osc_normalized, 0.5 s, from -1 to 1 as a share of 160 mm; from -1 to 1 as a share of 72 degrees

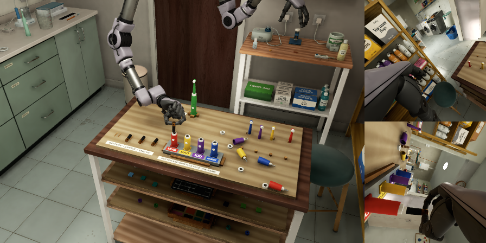R 379 -427 162, 56 -79 -26, 82 48 32, 1, tips 15 34 108, 22 55 109, 5 45 63, -12 43 55, -28 40 51. L 520 278 461, 0 0 -100, -100 0 0, 96, tips 15 12 123, 26 -105 124, 5 -106 125, -16 -106 122, -40 -102 103. Base. Camera 1124 -1227 953, -54 62 -58, 75 66 0

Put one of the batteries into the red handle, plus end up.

[0.001, 0.000, -0.075, -0.005, -0.040, 0.001, 1.00, 0.000, 0.000, 0.000, 0.000, 0.000, 0.000, 0.000, 0.000, 0.000, 0.000, 0.000, 0.000, 0.000, 0.000, 0.000, 0.000, 0.000, 0.000, 0.000, 0.000, 0.000, -1.00, 0.000, 0.000, 0.000, 0.000, 0.000, 0.000, 0.000, 0.000, 0.000, 0.000, 0.000, 0.000, 0.000, 0.000, 0.000, 0.000, 0.000, 0.000]
